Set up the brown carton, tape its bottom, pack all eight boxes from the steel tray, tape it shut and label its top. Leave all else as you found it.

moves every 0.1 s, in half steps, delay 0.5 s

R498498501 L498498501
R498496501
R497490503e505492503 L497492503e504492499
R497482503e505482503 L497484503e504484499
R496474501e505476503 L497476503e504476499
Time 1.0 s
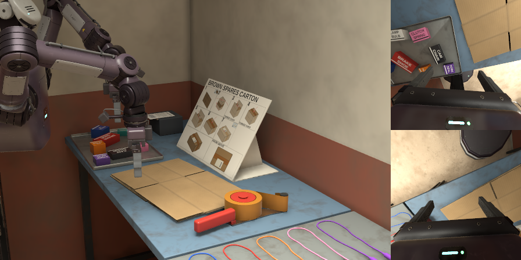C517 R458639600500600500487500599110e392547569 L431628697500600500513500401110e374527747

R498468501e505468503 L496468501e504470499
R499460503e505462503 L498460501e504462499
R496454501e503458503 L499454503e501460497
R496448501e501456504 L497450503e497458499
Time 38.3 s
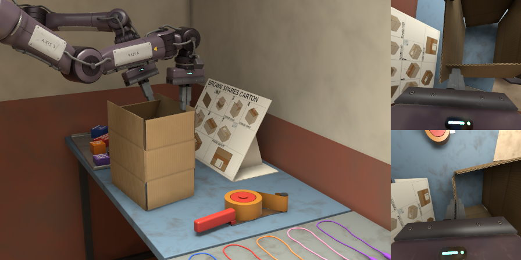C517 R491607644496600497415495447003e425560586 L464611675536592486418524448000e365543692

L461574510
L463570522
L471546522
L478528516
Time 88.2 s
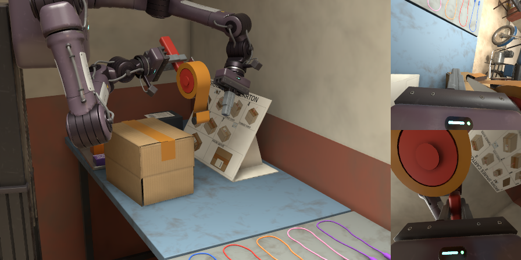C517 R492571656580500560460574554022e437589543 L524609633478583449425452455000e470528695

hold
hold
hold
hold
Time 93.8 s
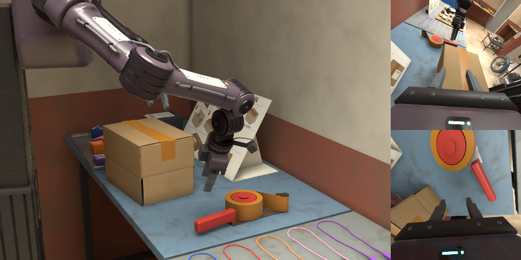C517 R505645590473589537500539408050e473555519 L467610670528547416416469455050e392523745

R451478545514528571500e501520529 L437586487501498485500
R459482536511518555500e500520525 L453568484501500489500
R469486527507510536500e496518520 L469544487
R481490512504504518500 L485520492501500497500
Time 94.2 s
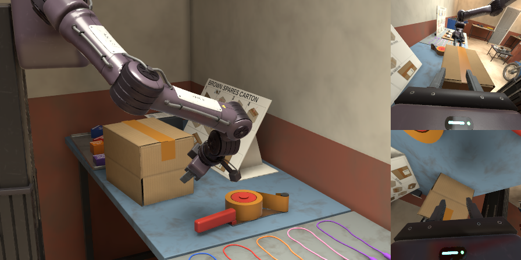C517 R493642601456559567441538428050e469562521 L451616685546527415414488450050e387521744

R492496502 L496504495
hold
hold
R499498498500500500500 L499500498
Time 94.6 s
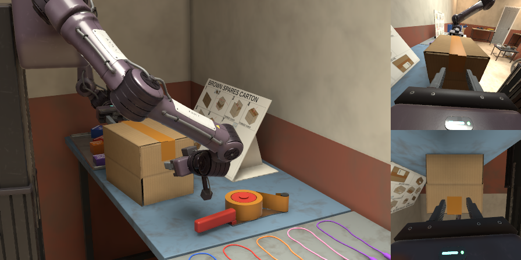C517 R483637611450527583415506447050e468567526 L437634685550521416414499449050e394539742

hold
R496508508 L506508492
R495526523 L521524481500498500500
R493530532500498500500 L528530474
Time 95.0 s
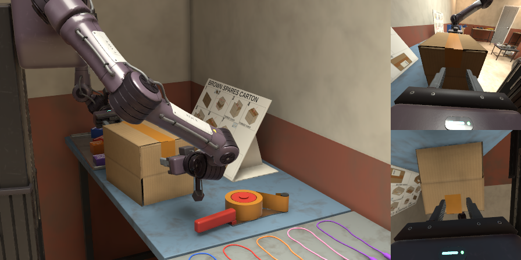C517 R481636613450521584414500449050e467569527 L435636684550520416414500449050e395542741

R492522528 L523522474
R492512519 L517512476502498499500
R488506514500498500500 L511506475
R490492509501498497500 L506492479
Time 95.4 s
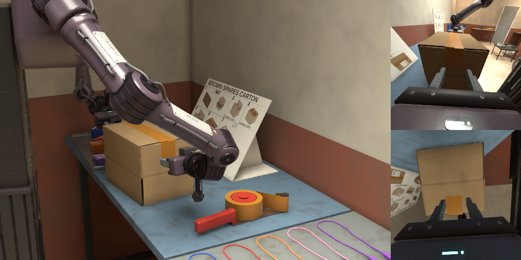C517 R481638615450521584414500449050e467569528 L437638683550520416414500449050e395543741

R491476505504500494500 L503478484503498497500
R489466504512500484500 L501466485510500484500
R486464502522500470500 L498462482519500469500
R483466499528500462500 L498464480525500459500
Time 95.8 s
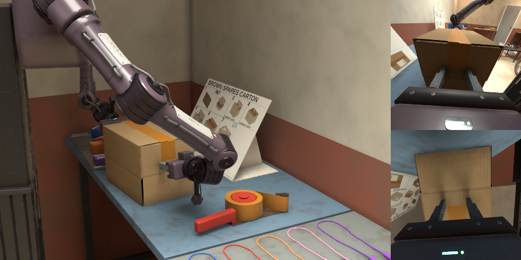C517 R480643621449521583415500448050e469571536 L442643678551520417415500448050e398549739

R481468500530500457500 L496470480528502455500
R481476500532500454500 L496476480530502455500e503498501
R484482501532500454500 L498482482530500455500e506508498
R484490501532500456500 L500490481527502454500
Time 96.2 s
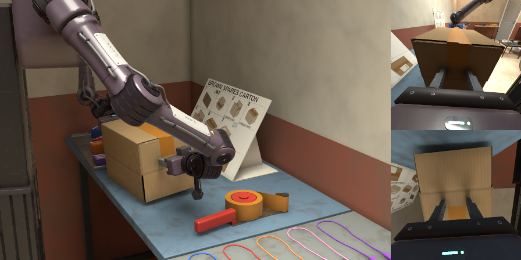C517 R479638621451521584415510448050e467571531 L441638677553522418415511448050e397545740

R484496501532500456500 L498496482527502454500
R484498501532500456500 L498498482527502454500
R484498501532498454500 L499500484530502455500
R484500503532498454500 L501502483530502455500
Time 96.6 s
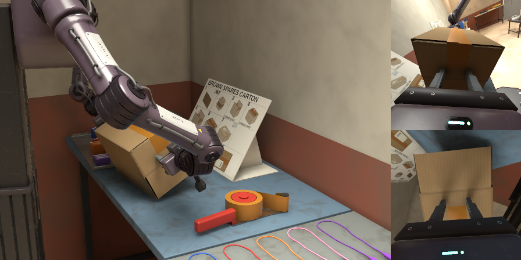C517 R477633619457518589425548454050e461570521 L439633675560521423425548455050e396541741

R486502502532500456500 L501502485529502453500
R487504504530498457500 L503504484527502454500e490534482
R489504506530498455500 L504506486530502455500e484532482
R490504507530496455500 L505506488530502455500e486530481
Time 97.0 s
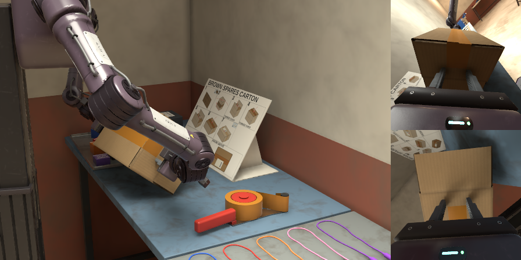C517 R476632617462511592447579469050e458569517 L438633673565515426447579469050e396546740

R488508508530494455500 L505508488528506455500e486528481
R490510507530490455500 L506510487528510455500e489524485
R492510509528486455500 L509512489530514457500e499518490
R493510511525486454500 L512512490531516459500
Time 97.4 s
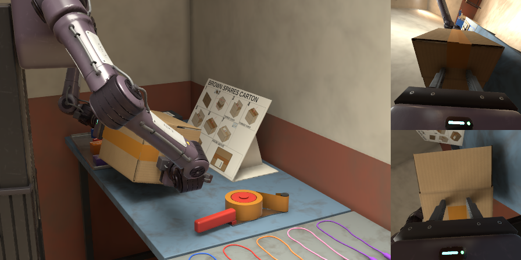C517 R475634616464502593478597489050e458569518 L438634672568508427478597489050e395553737

R494512513523486455500 L512512492531514461500
R494512513523484453500 L510514491533514460500
R495512510522486451500 L512514490533514460500
R495512510520488452500 L512512492534512462500
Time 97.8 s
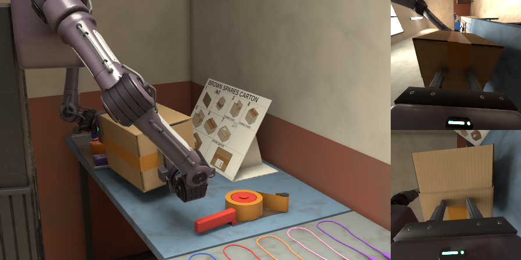C517 R474636615458495591512599511050e463569523 L438636672565501424512599511050e391559733

R497512511520488452500 L513510494536510461500
R499512511520490452500 L513512494536510461500
R499512511522494451500 L513514494536508461500
R499516511522494449500 L513516494536506461500
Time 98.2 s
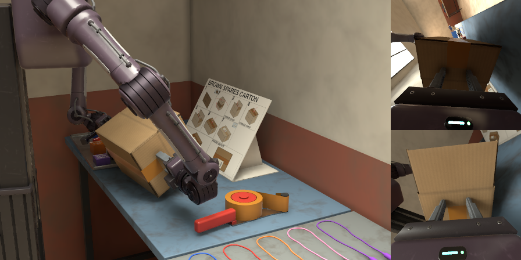C517 R475639616447497585543585530050e471567532 L440640672556502417543585531050e394561732

R499520511520494450500 L515520493536504461500
R499524511520496450500 L515526495536504461500
R500530513520498450500 L515530495538504461500
R500530513518498457500 L515530495533502466500
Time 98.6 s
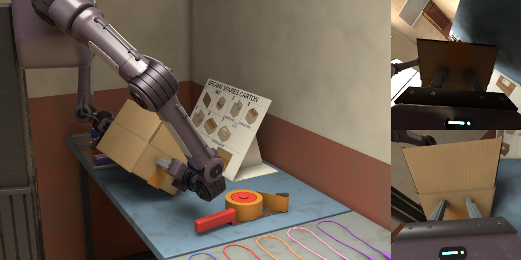C517 R477643616441505581567559545050e476564536 L441643673551508414567559546050e400559733

R497526511515498468500 L512526492523500474500
R494524508508500481500 L510522491513500483500
R490522507504500492500 L507520489
R492514502 L501514496
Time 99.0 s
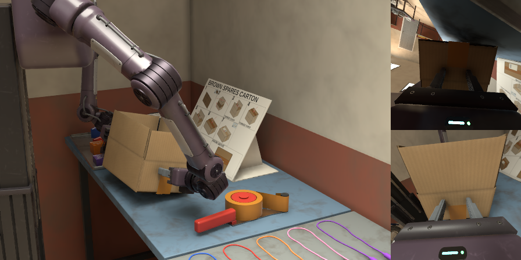C517 R479648617443516580581522554050e478563537 L444648674551516416581522554050e404559733

R500504494 L496504506
R507490483 L490490514
R512466479 L485466519502498499500
R512450479 L485452518
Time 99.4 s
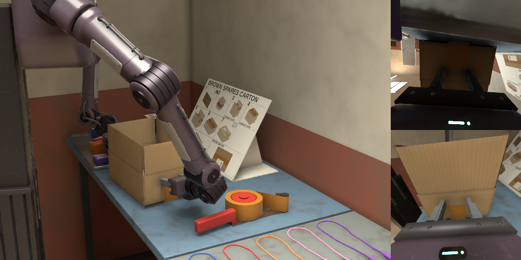C517 R480655617446521582584500555050e477565539 L445654675554521418584500555050e405563731

R508446481 L488448514
R503460484 L490458509
R500480494
R499496498 L497496499
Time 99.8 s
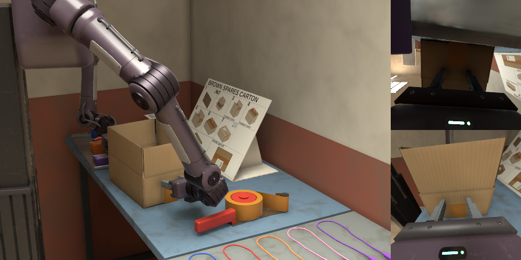C517 R482654615446521582583500555050e476566539 L444654677554520418583500555050e404564730

hold
hold
hold
hold
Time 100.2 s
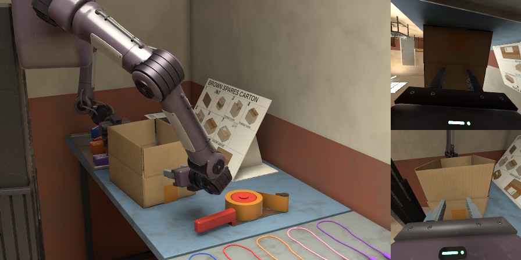C517 R483644612446521582583500555050e479557531 L442644680555521419583500556050e403553737

L501500497
hold
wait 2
R515484500494514502500 L491500524501496516524
R532468500488528508500 L482504554503488537500e477444526
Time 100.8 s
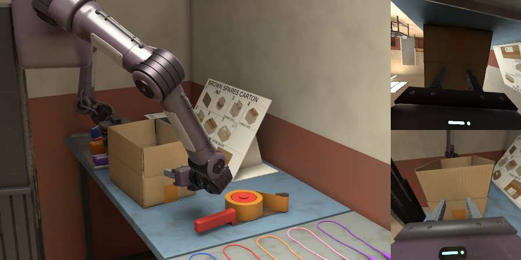C517 R483644612446521581583500555050e479557531 L442644680555521419583500556050e403553737

R546456500481544514500e471476428 L474508577505478555500e462420531
R552452500479556519500 L466512591503466568500
R556450497480564523500 L460512599503456575500
R558450498485568526500 L454516599503448577500
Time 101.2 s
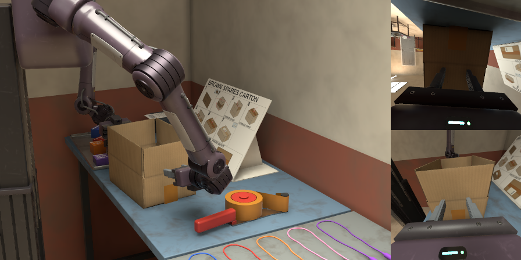C517 R484644612447521582584501554050e479557531 L442645681554521419583501556050e403553737

R560452496491568526500 L456516598504442572500
R558454496495570525500 L454516599505438570500
R557452494500570525500 L453516597506436565500
R556450493504570526500 L453516595509432562500
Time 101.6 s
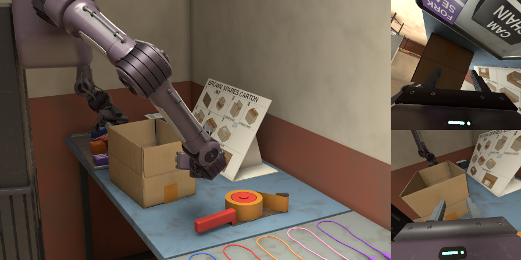C517 R495635613476529593597518519050e473551516 L436647699554548431561533572074e396537743

R556450491509572522500 L453514595513428559500
R555450489512570519500e491506497 L455512594516428556500
R555450489518568517500 L456510592518432551500
R553450489519562513500 L462506586519438546500
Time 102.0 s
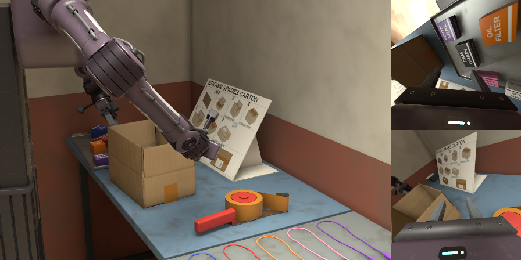C517 R508624612519535592587537467050e461548503 L426651722545578457499549587074e386521744

R541458489515548508500 L470504570518454536500
R529468491512532505500 L480502550514472523500
R513484494507516502500 L490500526508486512500
R503494497502506499500
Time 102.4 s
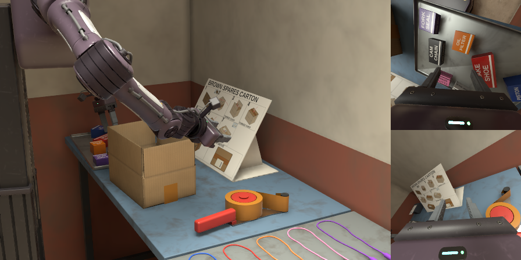C517 R521613610558535573552553433050e456548500 L416654743522596484436526573074e382514743

L499500496
hold
hold
R497498499
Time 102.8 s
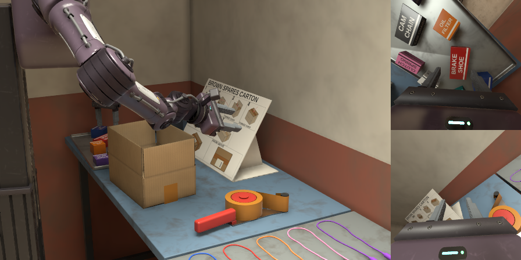C517 R529605609577533555525564427050e456552502 L411655757501600499414501551074e383515743

L494512496
L487534494
L487546494
L492548494
L494544496
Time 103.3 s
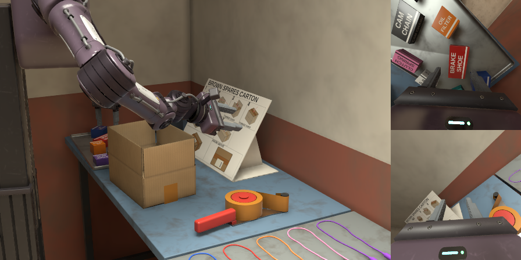C517 R529605608578533554524564427050e456553503 L411655758500600500414500550074e384516743

L497538497
L497528497
hold
L499500498
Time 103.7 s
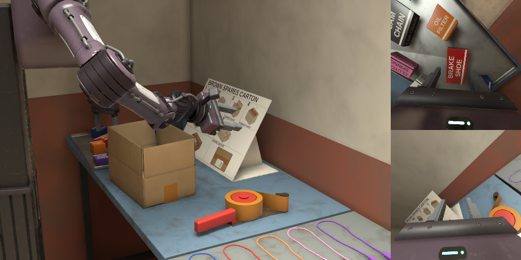C517 R529605608578533554524564427050e456553502 L409662757500600500414500550074e387520744

hold
hold
L499498498500500500475
hold
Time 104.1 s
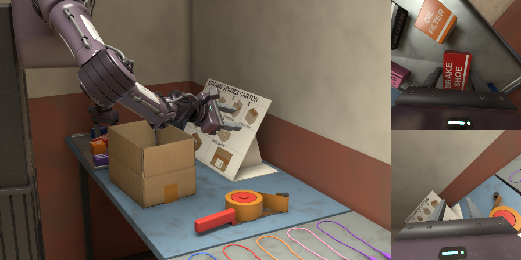C517 R529605608578533554524564427050e456553502 L408671756500600500414500550074e392528744

hold
hold
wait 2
L499482498
L497452499
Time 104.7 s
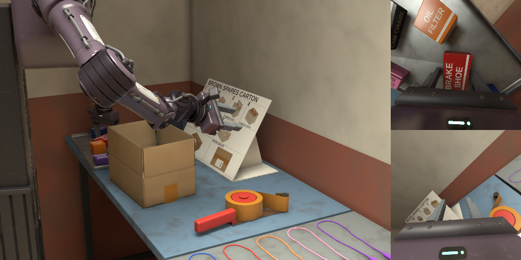C517 R529605608578533554524564427050e456553502 L408671756500600500414500550074e392528744

L502426493501504502490
L512410477497512505500
L527410454496522508500e455452489
R499500496 L542424428495534510500
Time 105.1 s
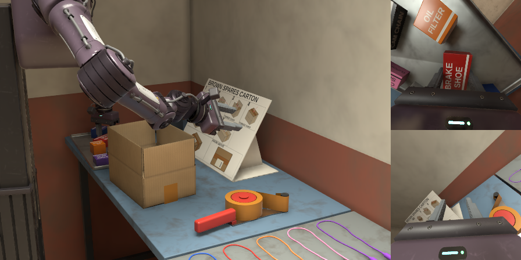C517 R529605608578533554524564427050e456553502 L408671756500600500414500550056e392528744

L554440412494544508500
L554446405494548508500
L552448401494548506500
L549448398492550502500
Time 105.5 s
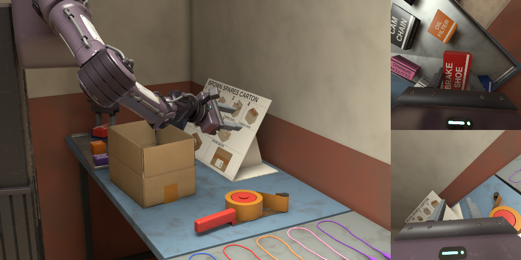C517 R529605609578533554524564427050e456553502 L410657755498600499416499554056e385517743

L545448397492552502500
L545448397494554500500
L545448397493556498500
L542446396493556498500
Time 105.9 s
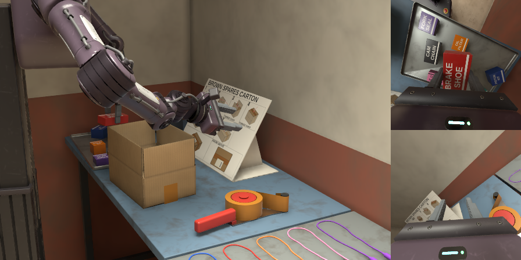C517 R529605608578533554524564427050e456553502 L420642737491600498437496577056e381513742

L541448397493558498500
L539450399494558496500
L536456409496554495500e592540498
L531462419496548495500e598526490
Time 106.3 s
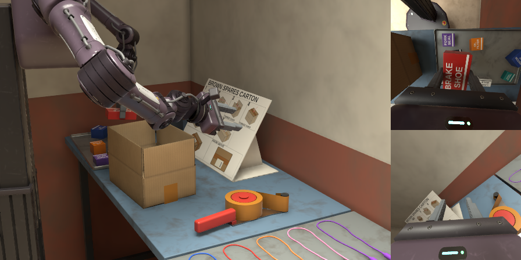C517 R529605608578533554524564427050e456553502 L431631715489599497472500596056e386517744

L530468417496552493500e611510479
L535472405497564490500e636500465
L537494404499570490500e647490447
L535532418501572489500e627494438
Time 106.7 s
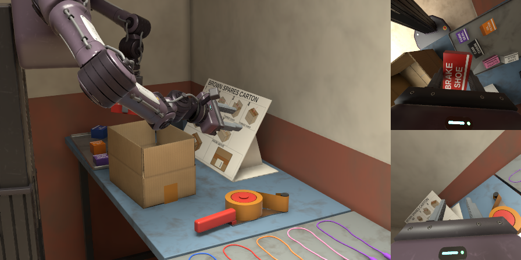C517 R529605608578533554524564427050e456553502 L440619692490599497517505598056e401527745

L524570444501556489500e578518450
L507598475500528494500
L497614497
L496620506
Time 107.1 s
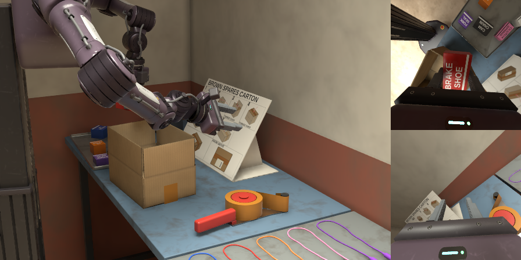C517 R529605608578533554524564427050e456553502 L448612673494600498557505582056e426530740

L496618506
L497612503
L498600501
L498584501
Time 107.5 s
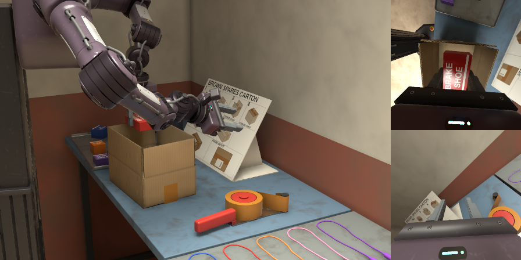C517 R530605608578533554524564427050e456553502 L454626660500600501585500553056e445534729

L496564501
L496546501
L496528501
hold
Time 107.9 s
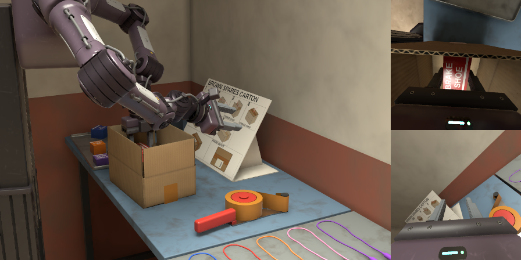C517 R529605608578533554524564427050e456553502 L454652661500600500585500552056e444547725

hold
hold
hold
hold
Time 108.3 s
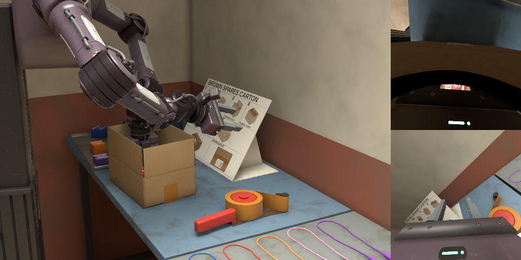C517 R529605608578533554524564427050e456553502 L454668660500600500585500553056e443554722

L499498503
hold
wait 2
L498500501500500500521
Le508496498
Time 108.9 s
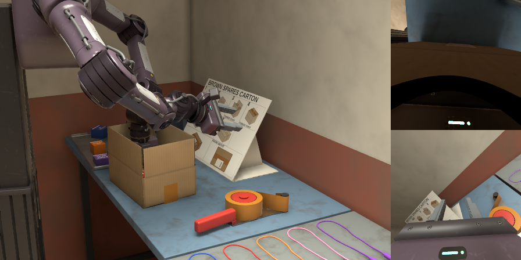C517 R529605608578533554524564427050e456553502 L454669661500600500585500553056e443554721

hold
hold
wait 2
L498482501
L498452501
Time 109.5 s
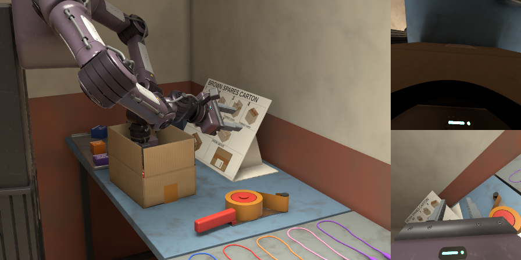C517 R529605608578533554524564427050e456553502 L454670661500600500585500553056e443554721

L498422501
L498396501
L496384501
L498380501
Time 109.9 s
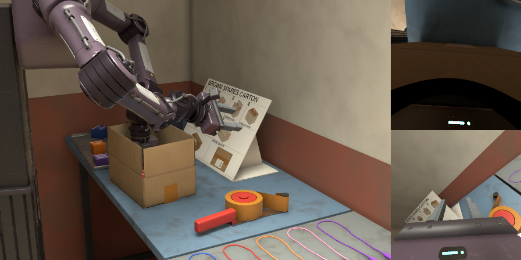C517 R529605608578533554524564427050e456553502 L454669661500600500585500553077e444554721

L497380499
L497380499e516434512
L488398521501484502500e492432521
L474428557501456502500e437444552
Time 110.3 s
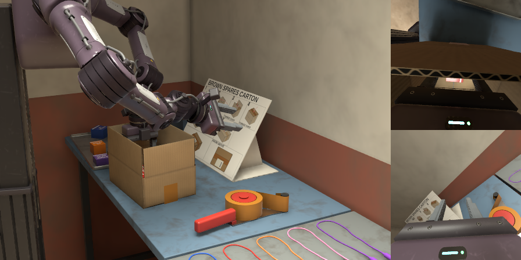C517 R529605608578532554524564427050e456553502 L454653661500600500585500553077e443547726

L461466588501438502500
L454502607498436501500
L452524612498440501500
L452532612501442502500
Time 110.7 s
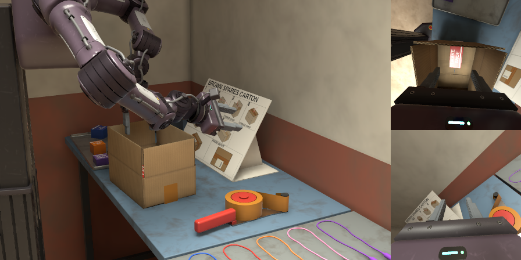C517 R529605608578532554524564427050e456553502 L454626661501600499585500553077e444534730

L454536607501444502500
L456538604500444500500
L456538604500444500500
L454538605500442500500
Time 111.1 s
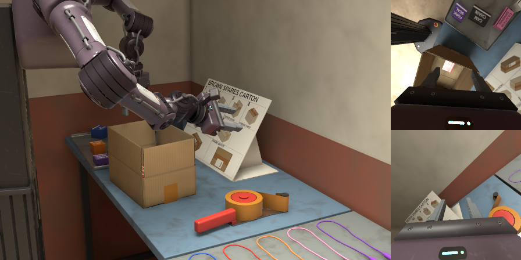C517 R529605608578533554524564427050e456553502 L447618678500600499557501582077e420525743

L454536607502442499500e440484482
L452536608503442501500e452494482
L452536606500442500500
L451534604500440500500
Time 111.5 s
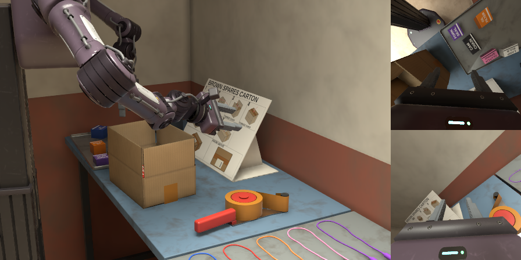C517 R529605608578533554524564427050e456553502 L437626702500600498516502599077e387520744

L449532602502440499500
L449532602502442499500e496508499
L449530604502444499500
L449530602502446499500
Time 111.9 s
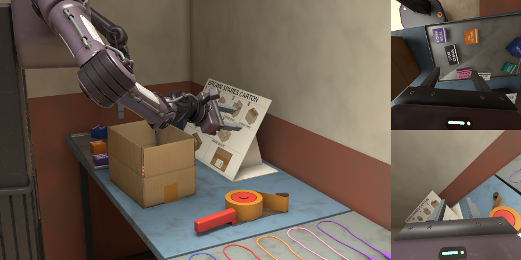C517 R529605608578533554524564427050e456553502 L427635726500600499472501596077e372516739

L444530602503452501500e542500518
Re503498501 L446528599503458501500e557502522
L455522582502468499500e550508518
L466514559502480499500e535510512
